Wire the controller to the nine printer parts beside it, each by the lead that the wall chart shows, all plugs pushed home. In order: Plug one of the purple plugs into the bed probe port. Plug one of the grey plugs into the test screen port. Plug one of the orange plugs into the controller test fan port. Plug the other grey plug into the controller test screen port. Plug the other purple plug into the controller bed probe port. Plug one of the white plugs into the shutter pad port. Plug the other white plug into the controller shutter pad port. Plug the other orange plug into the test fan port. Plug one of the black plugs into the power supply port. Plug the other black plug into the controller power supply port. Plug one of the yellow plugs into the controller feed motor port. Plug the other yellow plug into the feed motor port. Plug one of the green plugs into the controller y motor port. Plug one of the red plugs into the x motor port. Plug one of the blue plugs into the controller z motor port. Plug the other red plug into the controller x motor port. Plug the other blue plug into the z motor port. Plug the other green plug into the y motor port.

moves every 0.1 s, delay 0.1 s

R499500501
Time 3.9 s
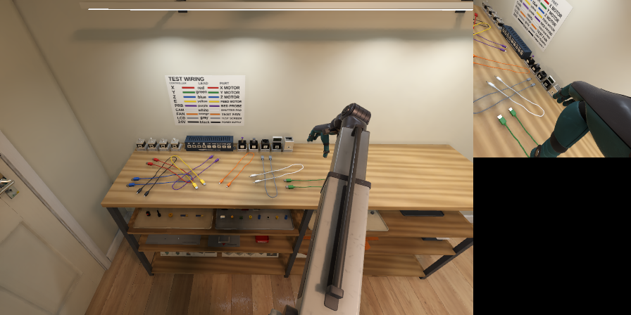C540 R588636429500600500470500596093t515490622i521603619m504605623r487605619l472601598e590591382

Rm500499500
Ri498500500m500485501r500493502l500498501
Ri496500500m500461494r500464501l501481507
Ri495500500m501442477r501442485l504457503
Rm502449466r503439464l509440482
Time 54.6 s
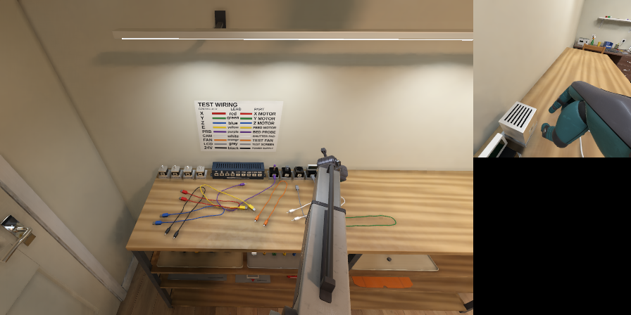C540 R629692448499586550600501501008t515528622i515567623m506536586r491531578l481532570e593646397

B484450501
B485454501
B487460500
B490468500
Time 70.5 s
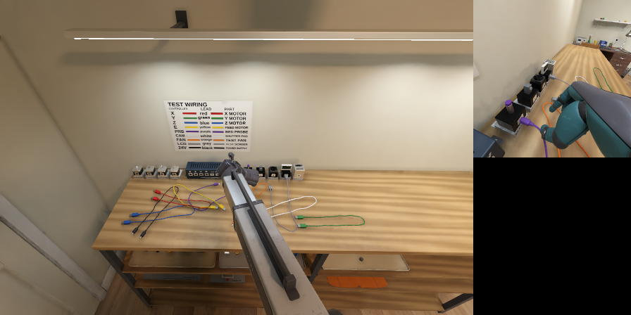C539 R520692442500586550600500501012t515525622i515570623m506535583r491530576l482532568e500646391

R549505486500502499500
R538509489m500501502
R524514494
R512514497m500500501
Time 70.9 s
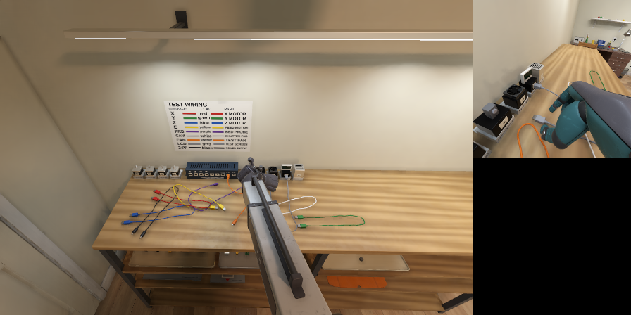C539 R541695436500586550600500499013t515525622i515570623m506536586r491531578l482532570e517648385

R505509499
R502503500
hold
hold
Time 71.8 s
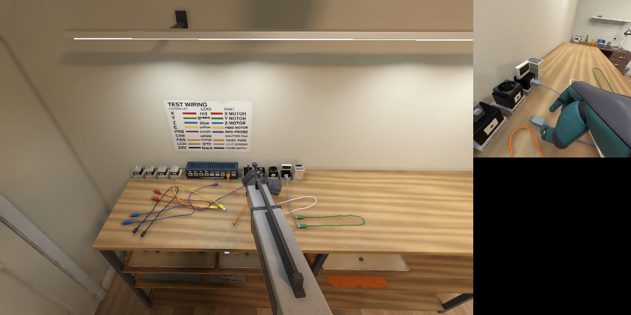C539 R545704439501587550600500498013t515525622i515570623m506536587r491531578l482532570e520654387

R500514508t500506500i500495500
R500511505t500509500i501492499
R501507502t500510500i501490499
R500504501t500502499i500498500r500500499
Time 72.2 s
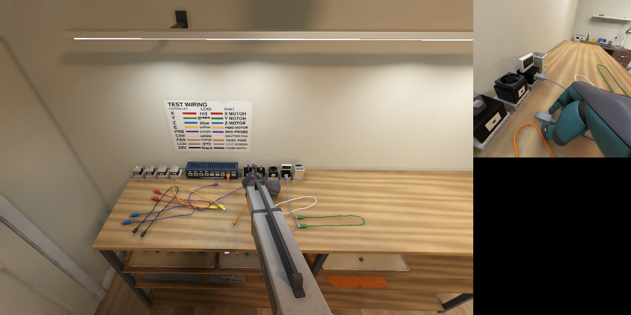C539 R545709441501586550600500498004t515531622i516564622m506536587r491531578l482532570e520660390

Rt500506497i501494499m500499497r500499497l501500498
R500501501499501500500t500512495i502488497m500498496r500499496l501499496
R501501501t500514494i503484495m500498496r500499496l502499496
R500501501500500500500t500513496i502486496m500498496r500499496l502499496
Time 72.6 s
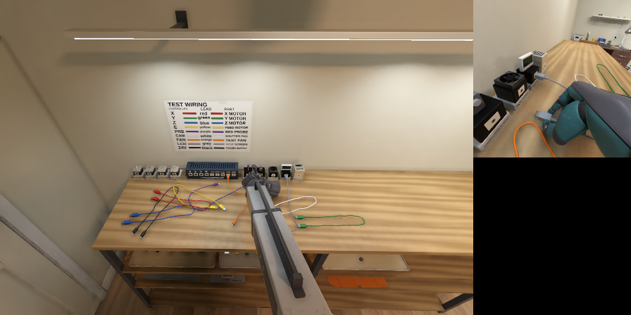C539 R545710442501587550600500497000t516534621i516560622m506535583r492530575l483531567e520660391

Rt500512497i501488497m500498496r500499496l502500496
R500500501t500514496i501486496m501499496r500499496l501499496
R501499501t500515495i502484495m501499496r500499496l501499496
R501498501t501516494i503483495m500499496r500499496l500500497
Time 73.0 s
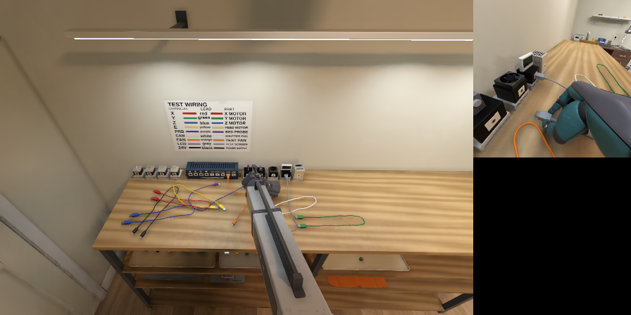C539 R545709442501587550600500498000t516535621i516561622m507533579r492529572l484530562e520660391

R500496501t501511496i502489497m500499496r500499496l500500497
R500493500t500506498i501493498m500499496r500499496
R500490500m500500496r500500496l500501498
R500487500
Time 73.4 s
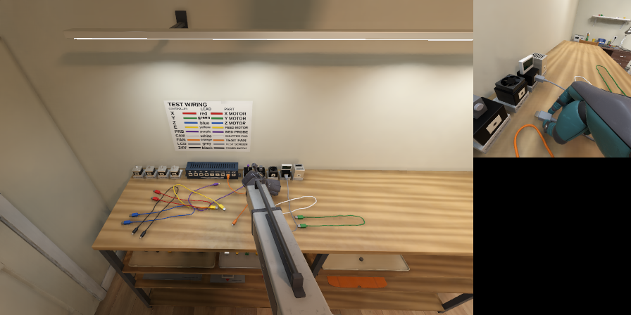C539 R545707441501587550600500498000t515535621i516561622m507532574r492528568l483530558e520659391

R500484501m500501498l500501500
R500484501t501507498i501493499r500501498
R500487501
R500491501
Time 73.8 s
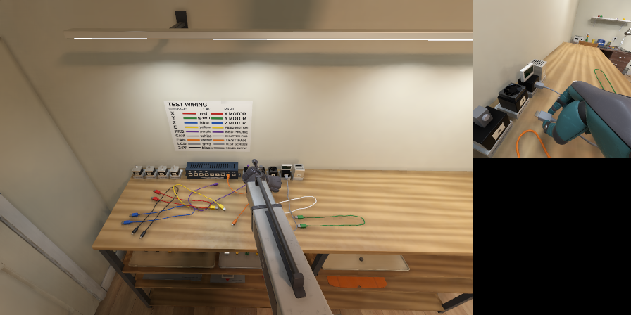C539 R545701441501587550600500498000t515534622i516561622m507533572r492529566l483531557e520653391

R500495501
hold
hold
hold
R475499502
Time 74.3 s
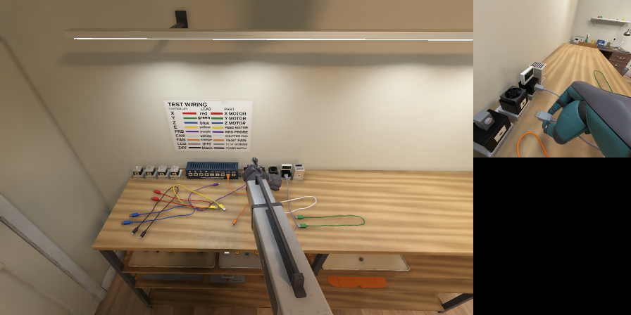C539 R545699442501587550600500498000t515534622i516561622m507533572r492529565l483531557e520651390

R450498503
R439498504
R440498504t501509497i501492498m500500499r500500498
R440498504t502511496i502490497
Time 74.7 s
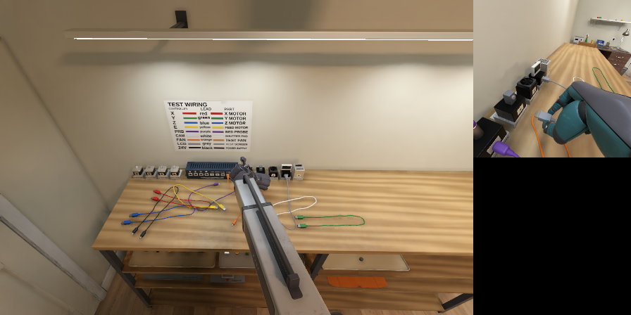C539 R528698442502586550600499498000t515534622i516561622m507533572r492529565l483531557e505651391

R439498504t502513496i502488497l501500500
R437498505t502514495i502486496
R437498505t502516494i502484495m500500499
R444499506t502513495i502485496
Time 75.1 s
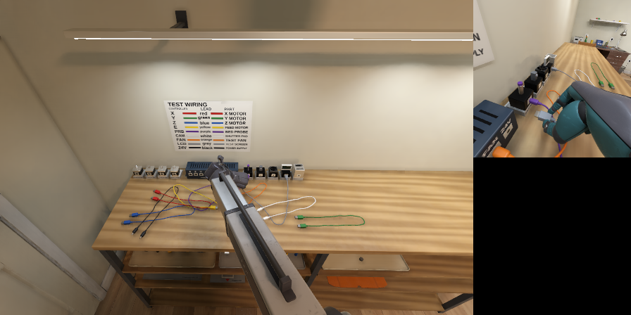C539 R501697443502586550600499497000t516535622i516561622m507533571r492529565l483531557e483650394

R454502507t502511496i502488497
R471507509t502513495i502486496
R486511510t502509497i501492498r499500498
R495511511t502507498i501494499
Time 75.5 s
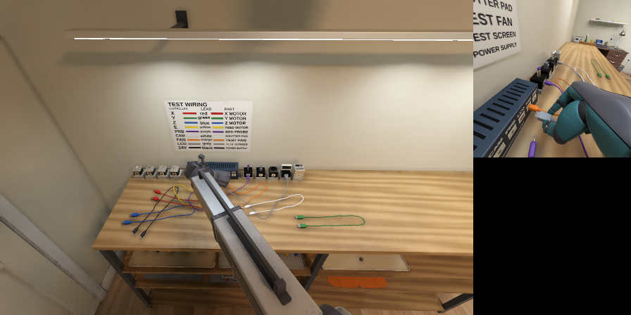C539 R482698446502587550600499497000t516534622i516560622m507533570r492529565l483531557e465651397

R499509510
R501505507m500500501r500500499
R501502503l500500501
R501500501500500501500
